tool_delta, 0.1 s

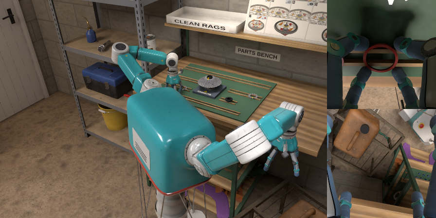R 377 822 850, 0 100 0, -44 0 90, 126, tips 0 -73 123, 72 0 123, 0 72 123, -72 0 123. L -7 940 1595, 0 100 0, 99 0 16, 43, tips 0 28 123, 28 0 123, 0 -28 123, -28 0 123. Base. Camera 1824, -4 55 83, 100 7 0

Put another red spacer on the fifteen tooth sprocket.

R500500500500500500500i500500500r500500500 L500500500500500500492t500496500i495500500m500505500r504500500 B500500500
